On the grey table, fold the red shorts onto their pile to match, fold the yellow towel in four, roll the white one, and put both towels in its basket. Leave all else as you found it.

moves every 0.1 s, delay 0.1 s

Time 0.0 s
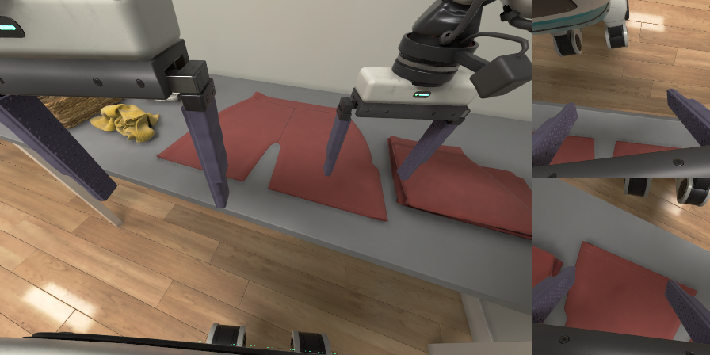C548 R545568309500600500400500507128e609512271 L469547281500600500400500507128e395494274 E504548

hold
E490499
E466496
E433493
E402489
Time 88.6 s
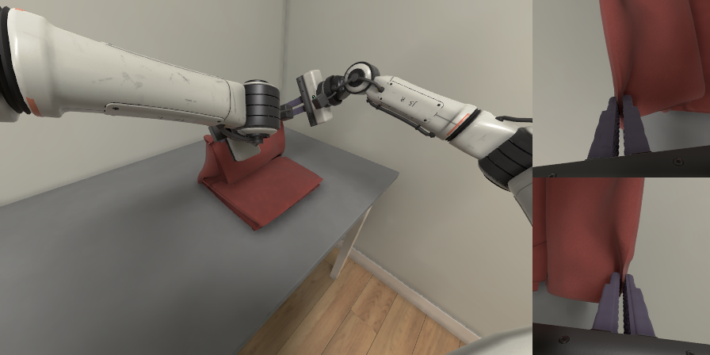C537 R505558399431550552464414536007e598541308 L469558364459550577536586464007e441501267 E480537

R513519486496500497500 L513519486496500497500
R513519486496500497500 L513519486496500497500
R513520486496500497500 L513520486496500496500
R514519487496500497500 L514520486496499496500
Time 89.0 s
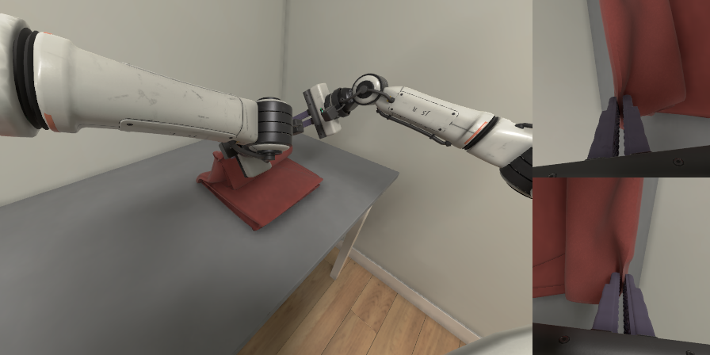C537 R511566393433556548460418541007e604541304 L475566358462556573540582459007e442503268 E480537

R514519486496500496500 L514519486496500497500
R514519485496500496500 L514518486496500497500
R514519485496499497500 L513518485496500497500
R514518486496499497500 L514519485496500497500
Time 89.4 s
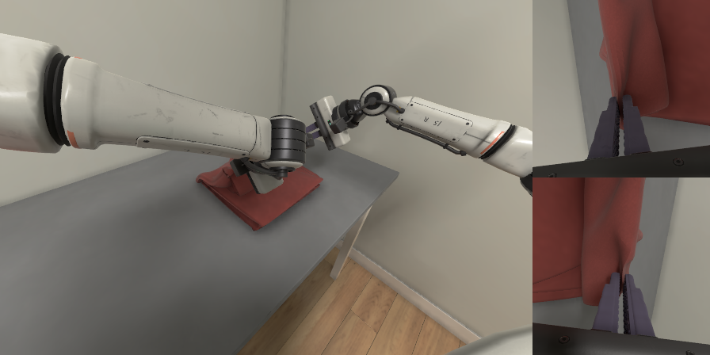C537 R518575386436563545456422546007e609542300 L481575352464562570545577454007e444506269 E480537

R514518486496500497500 L515519485496500496500e502510505
R514518485496500496500 L515518485496500496500e499514507
R515518485496500496500 L514517485496500496500e500513506
R515517485496500497500 L515517485496500497500e503510504
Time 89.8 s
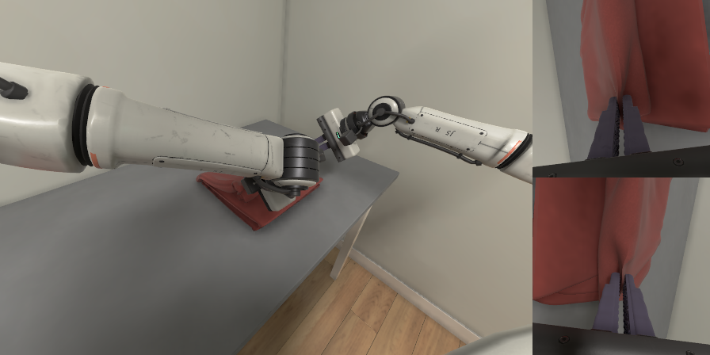C537 R524583380439568541452428550006e613543296 L487583345468568566548572450007e445510271 E480537

R515516484496500497500 L515516484496500497500e503513505
R514514484496500497500 L515515484496500497500e500518507
R513513486496500497500 L514512486497500497500e499519507
R512511488497499498500 L512510487498500498500e500519506
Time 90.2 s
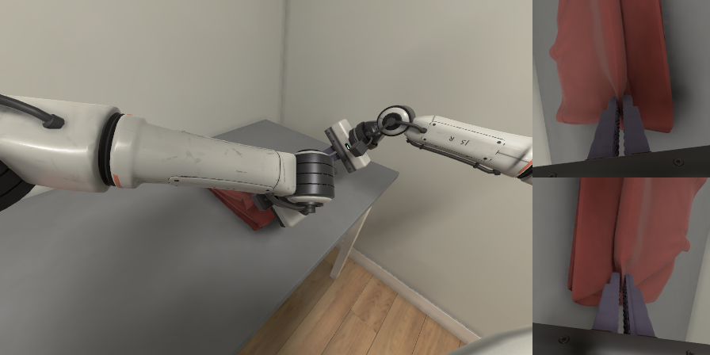C537 R531590373443573537449433554006e618544291 L494590338471573562552567446007e445516274 E480537

R510508489498499498500 L510509489498500499500e500518505
R508506491 L509508492e500516504
R507507493498500499500 L507506493498501498500e500511503
L505505495e498505501
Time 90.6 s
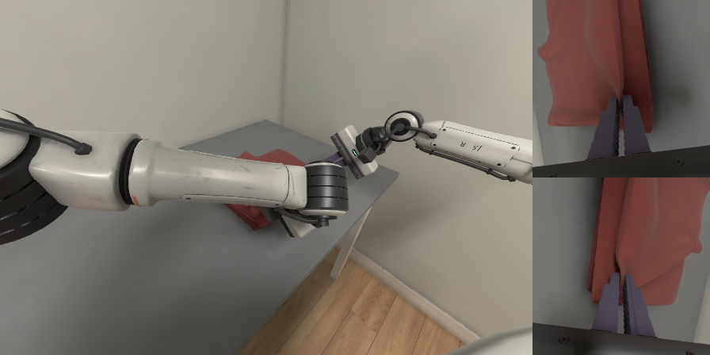C537 R534592369443574536448434554007e620544287 L498592334472574561552566446007e446524276 E480537

Le500504501
R502504499 L503505498
hold
hold
hold
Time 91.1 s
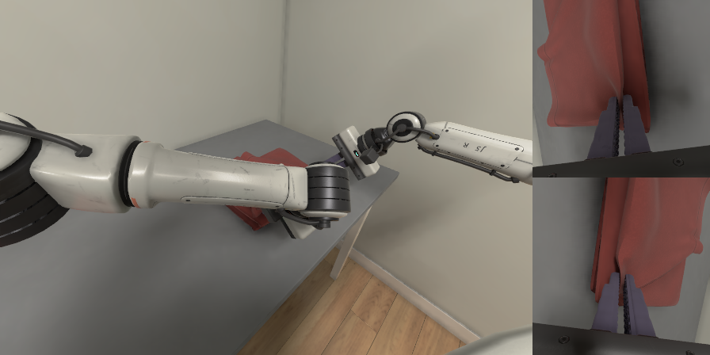C537 R535592368443574536448434554007e621544287 L498592334472574561553565445007e446525276 E480537

R502502499498501498500 L503504497497500498500
R503501499497501497500 L503502497496501498500
R503499498496501496500 L504501497495501497500
R504498497495500495500 L505500496494501495500
R505500496494500495500 L507501494493501495500
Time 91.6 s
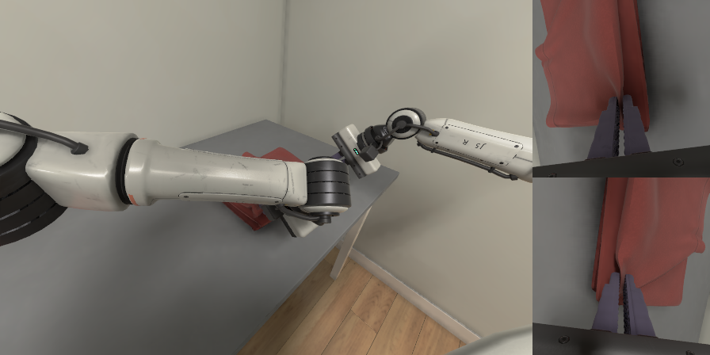C537 R535591368446577534447437556007e620543287 L498591333473576559554563444007e445524276 E480537

R505501496494500495500 L507503493493500495500
R506502495495500496500 L507503494494500495500
R506502495496500497500 L506503494496501496500
R504502496497501498500 L505503495497501497500
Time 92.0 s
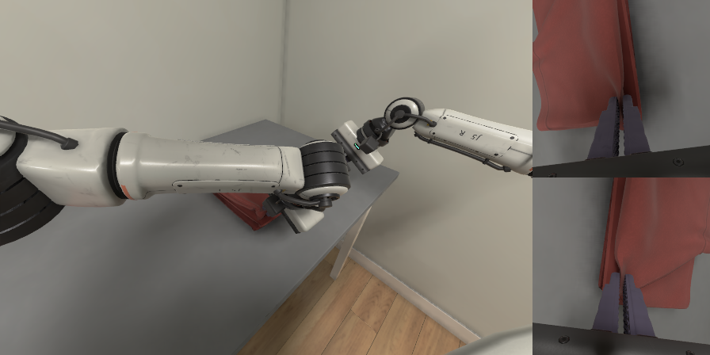C537 R537591366451582528443445561007e619543289 L501591331479582553557555439007e443525276 E480537

R503502497498500498500 L504504496497500498500
L503504497
hold
hold
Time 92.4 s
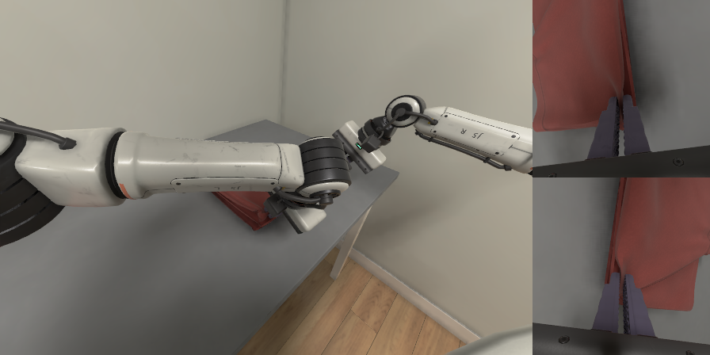C537 R539591365452584526442447562007e619542289 L502591330480583552558553438007e443525276 E480537

hold
R500499499500501500505 L502501498498501499505
R500496499500501500527 L502498498498501499527
R501493499 L503496498498500498500
R501491499499500499538 L503493498498500498538
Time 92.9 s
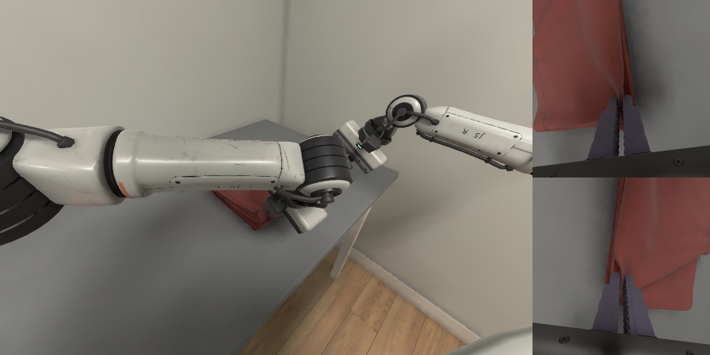C537 R539591364452584527442447562006e619542289 L502591329481584551558552437006e443525276 E480537

R502488498498500498500 L502489497498500497500
R502486498497500498525 L501486498497500497522
R501486498497500498500 L501486499497500497500
R501487498497500497500 L502487499497500498500
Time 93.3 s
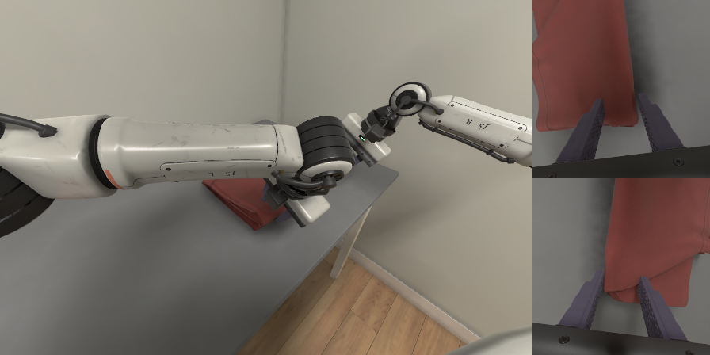C537 R540585363455586524441451564049e617541291 L503585328484586548560547435048e441523276 E480537

R501489499497500498500 L501489499497500498500
R500491500498500498500 L500491499498500498500
R500494500 L500493499
R500495500499500499500 L500495500499500499500
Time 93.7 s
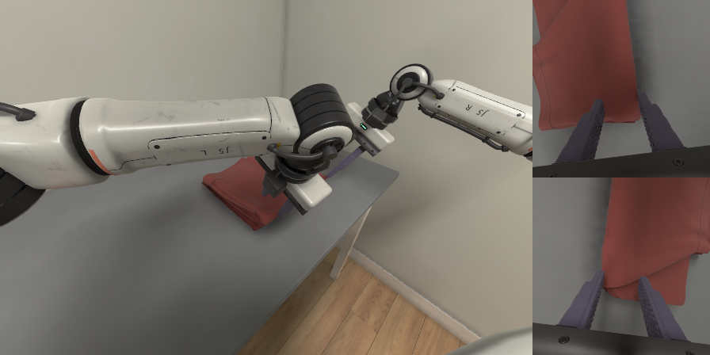C537 R540581363457588521440455566049e616540293 L504581328487588545561543434048e441521275 E480537

hold
L500500500
hold
hold
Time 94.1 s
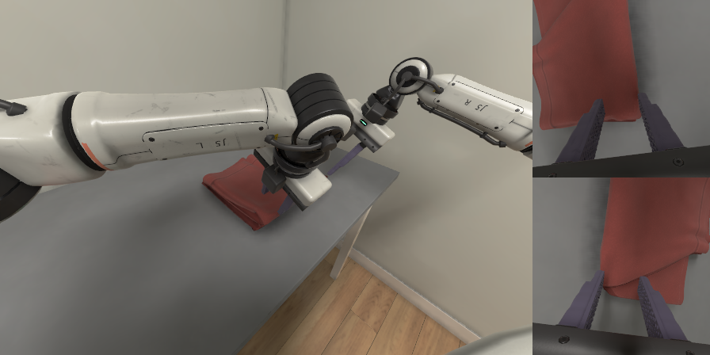C537 R540579363458588520439456566049e615539294 L504580328488589544562541433048e441521275 E480537

hold
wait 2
R500501500
hold
R500501500
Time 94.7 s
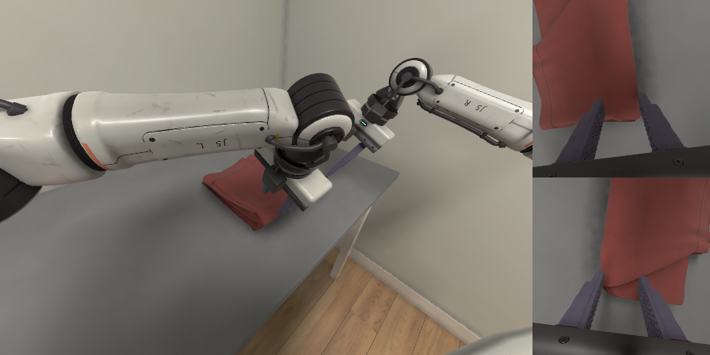C537 R540580363458588520439456566049e615539294 L504580328488589544562542433048e441521275 E480537

hold
hold
R502496499499499498503 L495495496498502500503
R503491497499498496506 L489489491496504501506
R503486496498497495500 L484484485494506501500
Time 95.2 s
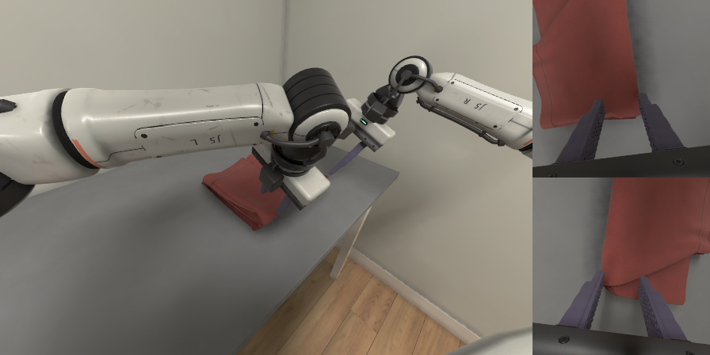C537 R540579363460589519438458566049e614539294 L502578326488590542560540431048e439521275 E480537

R505484495497496494510e492488507 L479480481493508501506
R505482494497495492500e490486508 L474477478492510501500
R505481492498494491500e489489509 L470477474491512501500
R506484491498493492500 L466482471491513502500
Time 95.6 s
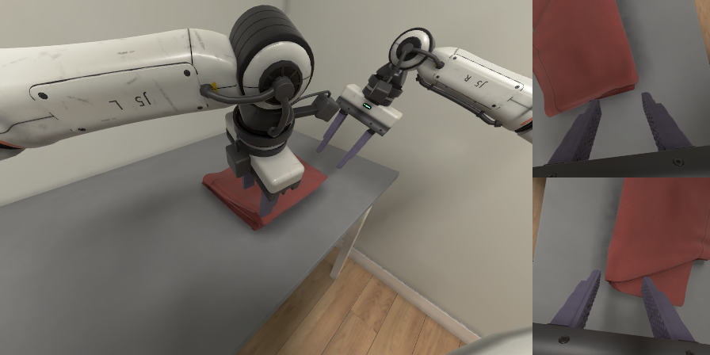C537 R543571360468594513430467563059e611534297 L492569317492594534549533420059e429517272 E480537

R505487491498493493505 L463487470492514503505e463494485
R504489491498492493500 L463490469492514503500e463494482
R503490490498491493500 L462492469492514502500e463489476
R503492489499491493500 L462493469493514502500e463492474
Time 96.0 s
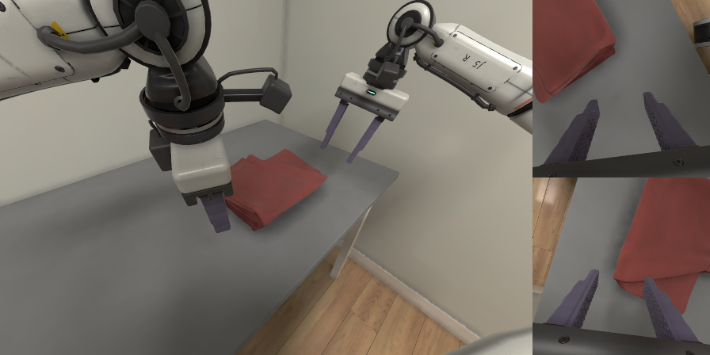C537 R545565356477597507419477554064e607531300 L476563304496597525529525408064e412515266 E480537

R502492489499491494503 L461494469493515503503e465496474
R501493488499491494500 L461495469493515503500e467499473
R500493488499490494500 L461495470493514502500e468496467
R500493487499490495500e496492501 L461495469494514502500e469499466
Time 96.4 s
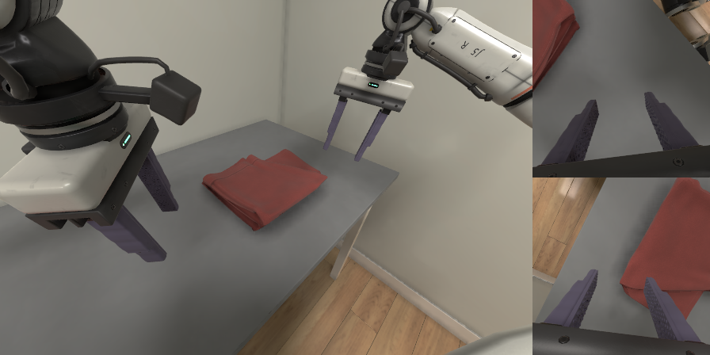C537 R546562351486599503411486543067e604528302 L459561290497599516507517402067e395512253 E480537

R499494486499490495500e498489499 L461496469494515502500e471505467
R499495486499489495500e498488498 L461497470494515502500e472503462
R498496486499489496503e499488497 L460497470494514501503e475505461
R497496485500489496500e500488497 L460497470495514501500e478506459
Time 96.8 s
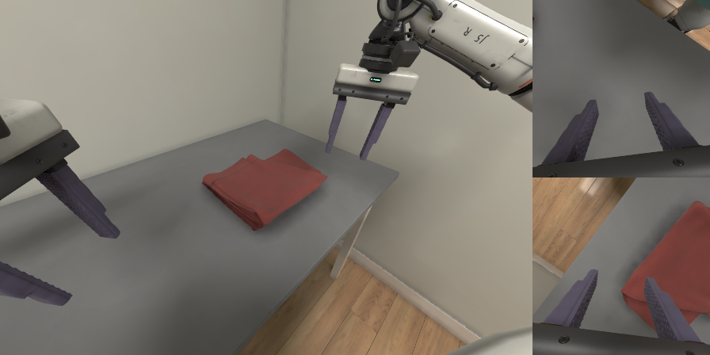C537 R545559345493600500404493527067e603524302 L442559277498600509484509402067e382513237 E480537

R496497485500489496500e500489497 L461498471495514501500e480507458
R496498486500489497500e500490496 L463499473496513501500e484511462
R496498487500489498500e500490496 L467499475496512500500
R497499488500491498500e500495498 L471499478497511500500
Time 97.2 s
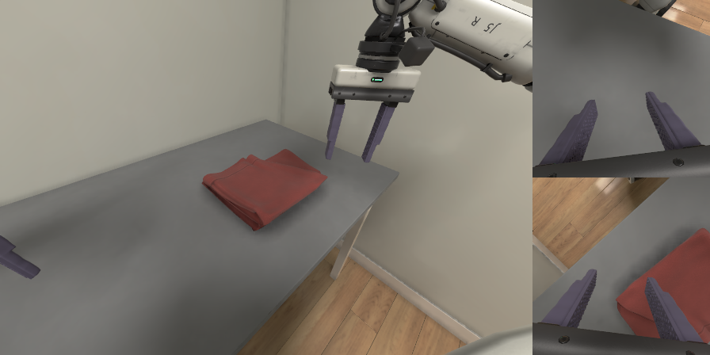C537 R544558338498600500401498510070e603519300 L425558264499600504464503407070e373517219 E480537

R497499490500493499500e500497499 L475500482497509500500
R497500493499494500500 L481500487498506501500
R498500495499496500500 L487500491498504501500
R499500497500498500500 L493500495499502500500
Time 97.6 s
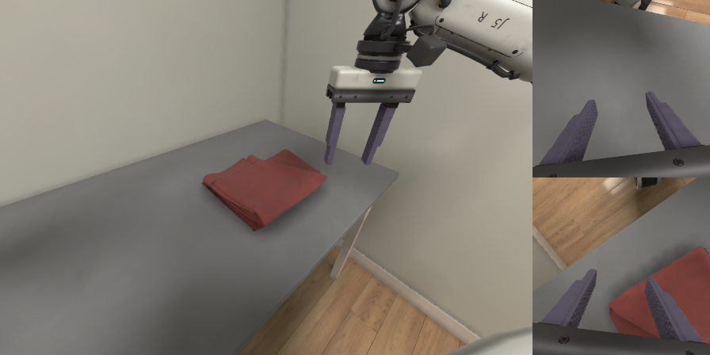C537 R542558334500600500400500499070e603517299 L415558257500600501452501412070e369523208 E480537

hold
R500500500
hold
hold
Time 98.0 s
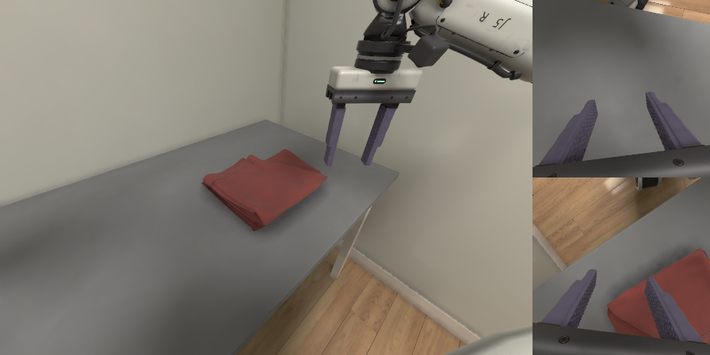C537 R542558334500600500400500498070e603517299 L414558256500600500451500413070e369524206 E480537

B500500503
B500500508
B500500513
B500500519
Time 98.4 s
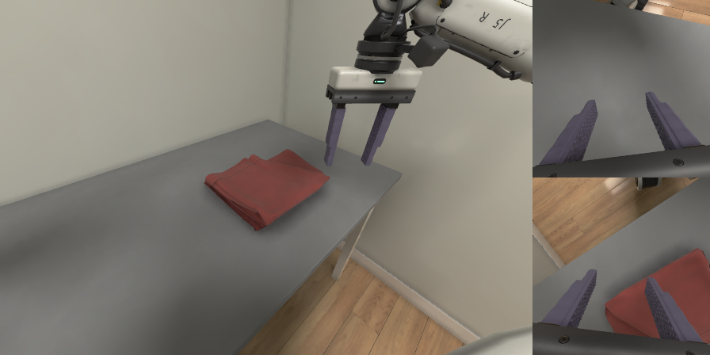C537 R542558334500600500400500498070e603517299 L414558256500600500452500412070e369524206 E480537

B500500524
B500500530
B500500535
R499500500 B500500540
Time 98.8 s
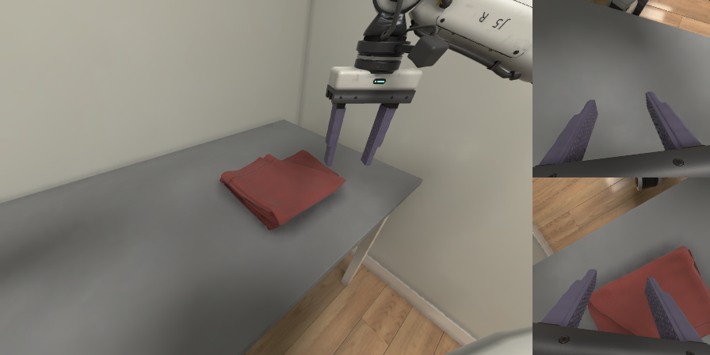C537 R542558334500600500400500498070e603517299 L414558256500600500452500412070e369524206 E480537

L500500499 B500500544
B500500549
B500500553
L499500500 B500500557
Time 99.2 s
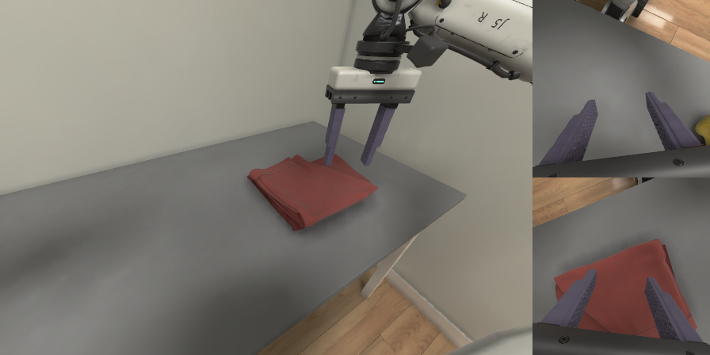C537 R542558334500600500400500498070e605517297 L414558256500600500452500412070e369524209 E480537

B500500561
B500500565
R499500500500499500500 B500500569
B500500572
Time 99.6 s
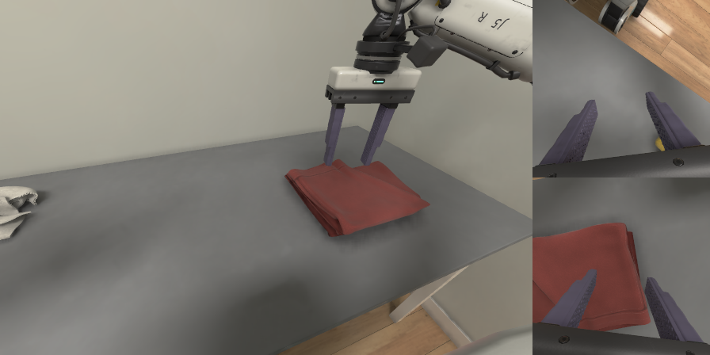C537 R542558334500600500400500498070e603517299 L414558256500600500452500412070e369524206 E480537

B500500574
B500500576
B500500578
L500500499 B500500580
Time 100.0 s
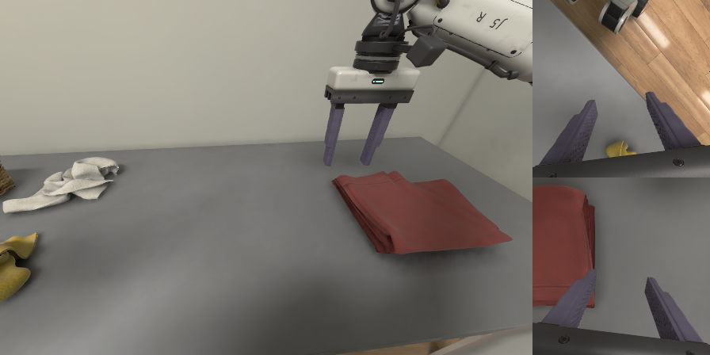C537 R542558334500600500400500498070e606517297 L414558256500600500452500412070e369524210 E480537

B500500582
B500500583
B500500583
B500500584
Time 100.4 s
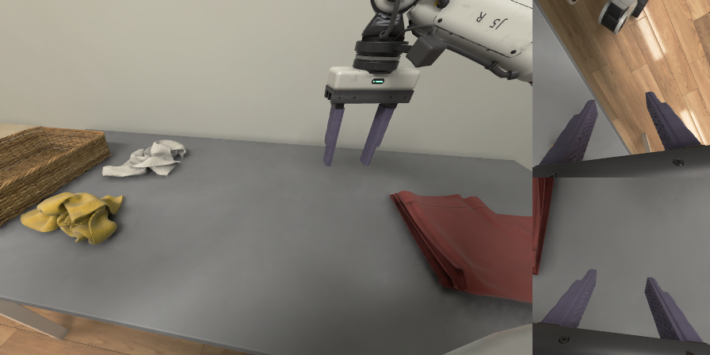C537 R542558334500600500400500498070e606517296 L414558256500600500452500412070e369524210 E480537

B500500584
B500500583
B500500582
B500500581
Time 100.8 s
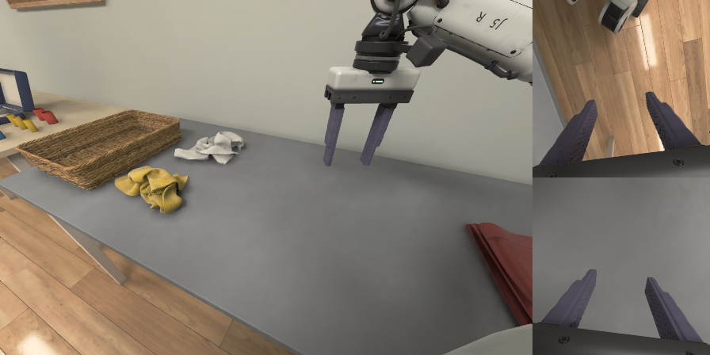C537 R542558334500600500400500498070e606517296 L414558256500600500452500412070e369524210 E480537

B500500579
B500500578
B500500576
B500500573
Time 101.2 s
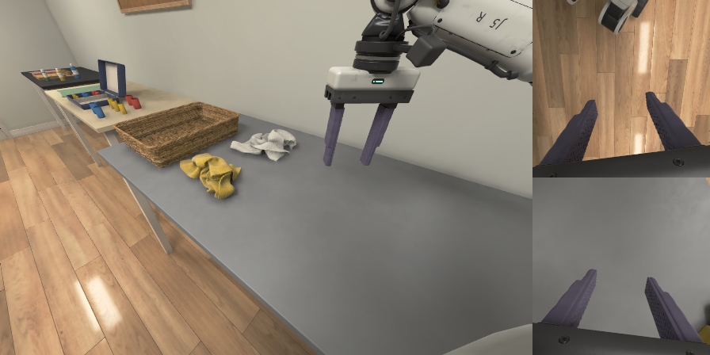C537 R542558334500600500400500498070e606517297 L414558256500600500452500412070e369524210 E480537

B500500570
B500500567
B500500563
B500500559
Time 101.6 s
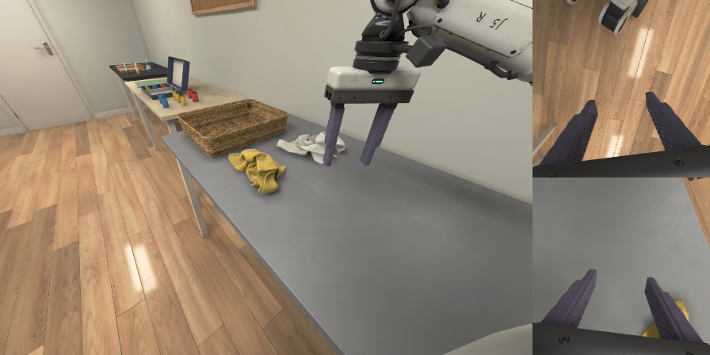C537 R542558334500600500400500498070e605517297 L414558256500600500452500412070e369524209 E480537

B500500555
L500500501 B500500551
R501500500 B500500547
B500500543
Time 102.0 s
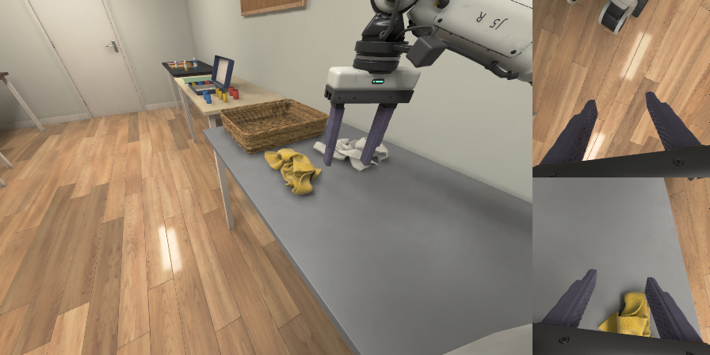C537 R542558334500600500400500498070e603517300 L414558256500600500452500412070e369524206 E480537

B500500538
B500500532
L501500500 B500500527
R500500500500501500500 B500500522
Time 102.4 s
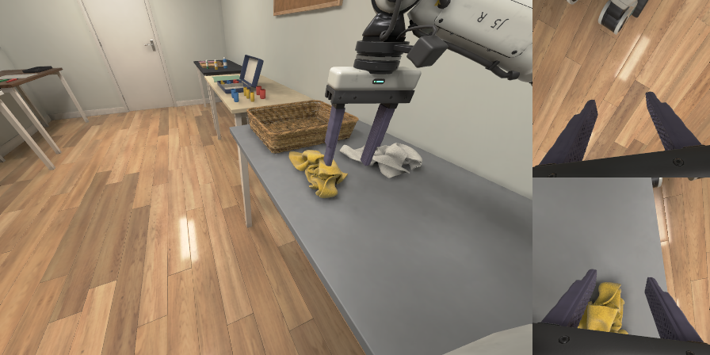C537 R542558334500600500400500498070e604517298 L414558256500600500452500412070e369524207 E480537

B500500516
R501500500 L500500501 B500500510
B500500505
B502500502
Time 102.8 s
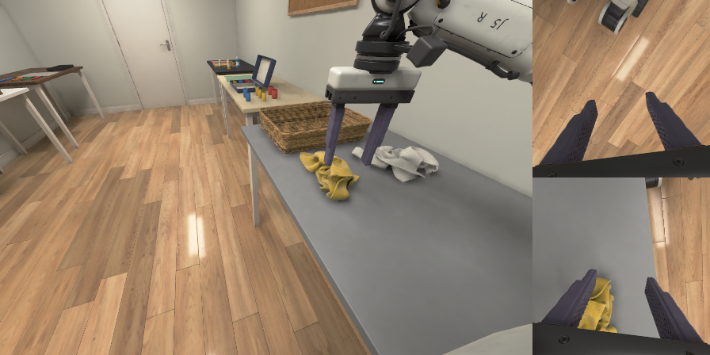C537 R542558334500600500400500498070e603517299 L414558256500600500452500412070e369524206 E480537

B509500500
R500500500 B517500500
B526500500
B534500500
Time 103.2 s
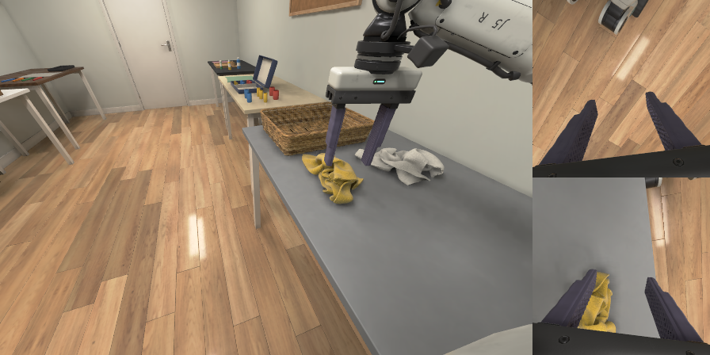C537 R542558334500600500400500498070e604517298 L414558256500600500452500412070e369524205 E480537

B541500500
B548500500
B553500500
B558500500
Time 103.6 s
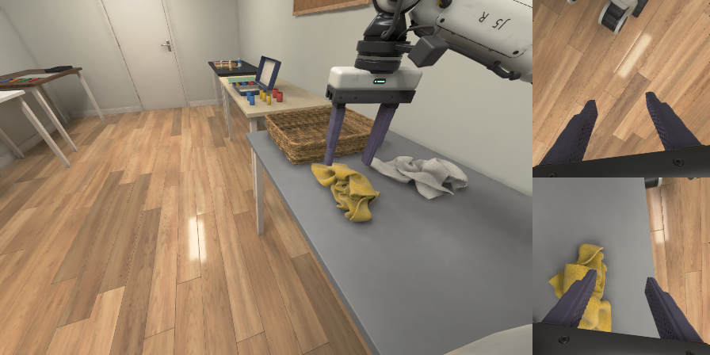C537 R542558334500600500400500498070e603517299 L414558256500600500452500412070e369524206 E480537

B562500501
B566500501
B567500500
B568500500
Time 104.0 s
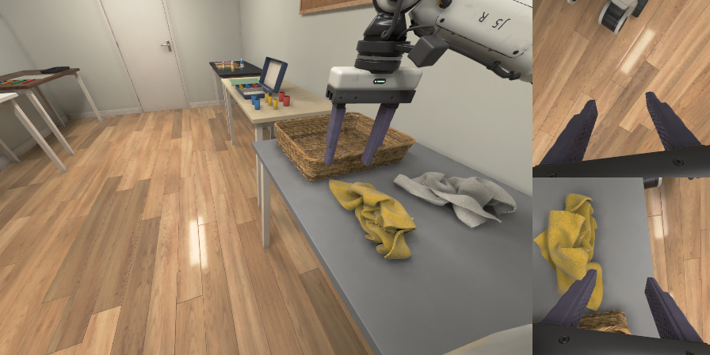C537 R542558334500600500400500498070e605517296 L414558256500600500452500412070e370524203 E480537

B568500500
B567500500
B564500500
B561500500
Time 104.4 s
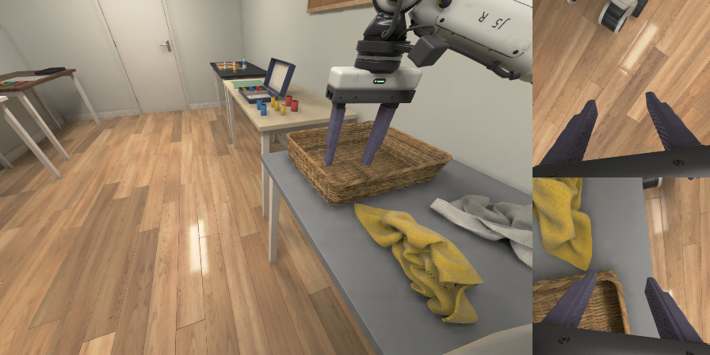C537 R542558334500600500400500498070e605517296 L414558256500600500452500412070e370524203 E480537

B557500500
B551500500
B545500501
B539500501
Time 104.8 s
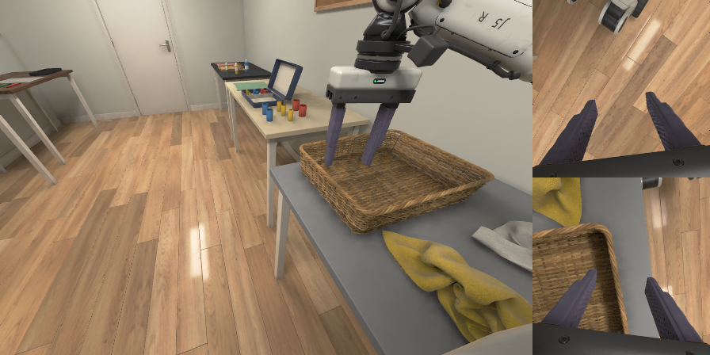C537 R542558334500600500400500498070e604517297 L414558256500600500452500412070e370524204 E480537

B532500500
B523500500
B515500500
hold
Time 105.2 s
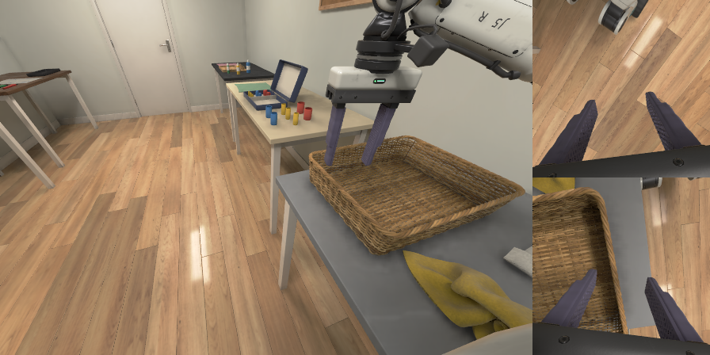C537 R542558334500600500400500498070e604517298 L414558256500600500452500412070e369524205 E480537

B501500497
B499500492
B500500485
B501500479
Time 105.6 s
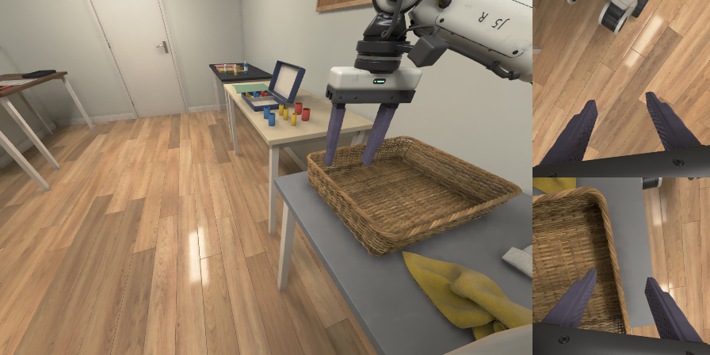C537 R542558334500600500400500498070e603517300 L414558256500600500452500412070e369524206 E480537

B501500472
R501500500 L500500500500501500500 B500500466
B500500460
L501500500 B500500455
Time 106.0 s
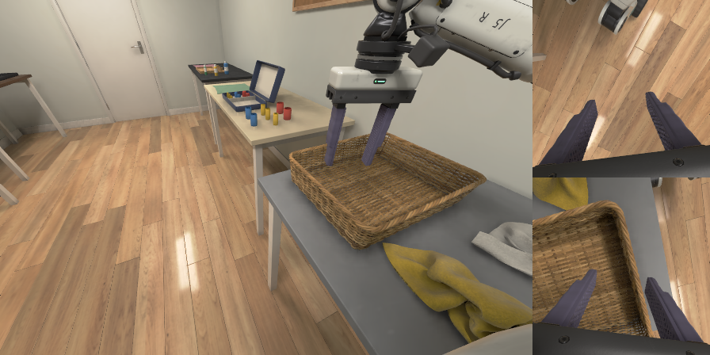C537 R542558334500600500400500498070e602517301 L414558256500600500451500413070e369524204 E480537

B500500449
L500500501 B500500444
B500500439
B500500435
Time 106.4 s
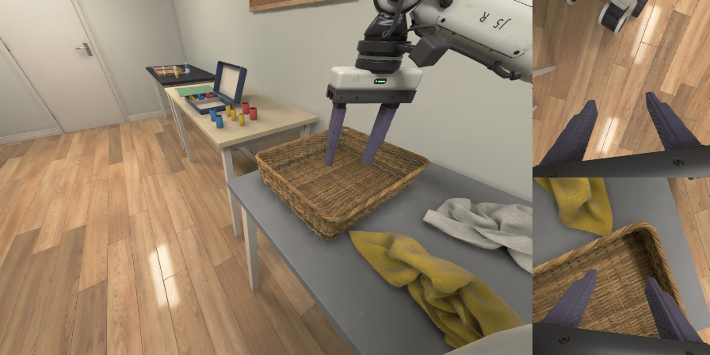C537 R542558334500600500400500498070e601518302 L414558257500600500451500413070e369524203 E480537

R501500500 B500500431
B500500428
B500500425
B500500422
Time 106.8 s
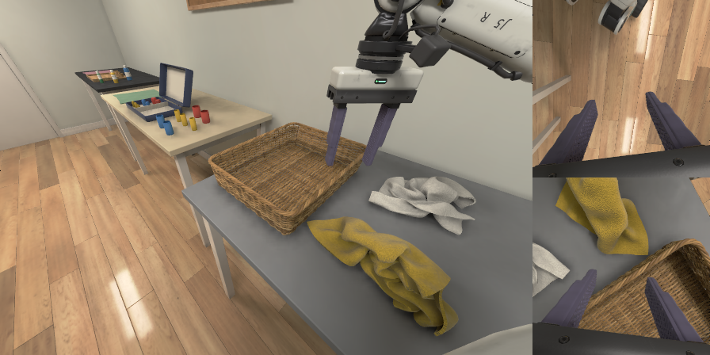C537 R543558334500600500400500498070e604518299 L414558257500600500451500413070e369524207 E480537

L501500500 B500500420
B500500419
B500500418
R500500499 B500500418
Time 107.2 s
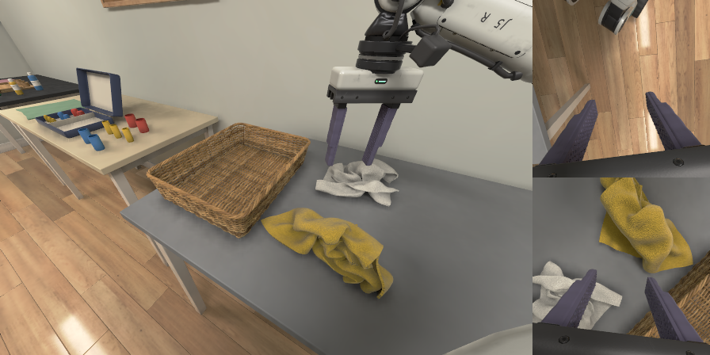C537 R543558334500600500400500498070e601518302 L414558257500600500451500413070e369524202 E480537

B500500418
B500500419
B500500420
B500500421
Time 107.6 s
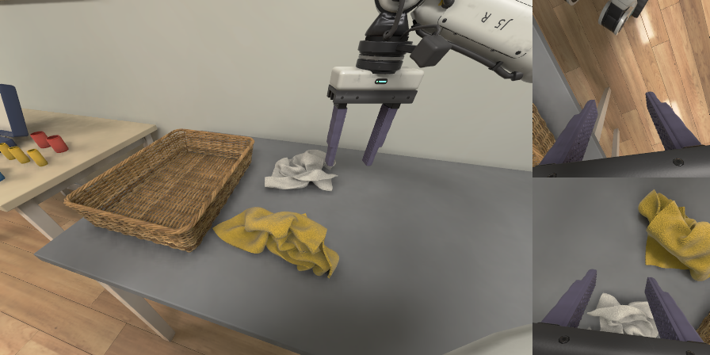C537 R543558333500600500400500498070e601518302 L414558257500600500451500413070e369524202 E480537

B500500424
B500500427
B500500430
B500500433
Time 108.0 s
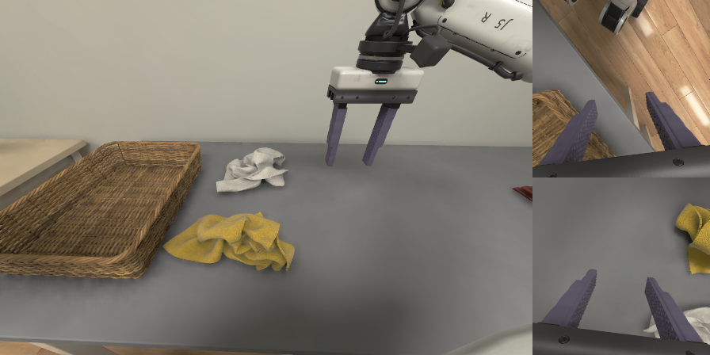C537 R543558333500600500400500498070e601518302 L414558257500600500451500413070e369524203 E480537

B500500438
B500500443
B500500447
B500500452
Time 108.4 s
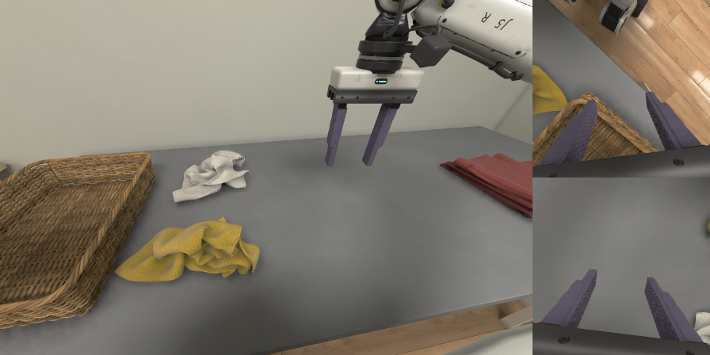C537 R543558333500600500400500498070e602518301 L414558257500600500451500413070e369524204 E480537

R499500501 L499500499 B500500458
B500500464
B500500471
B500500477
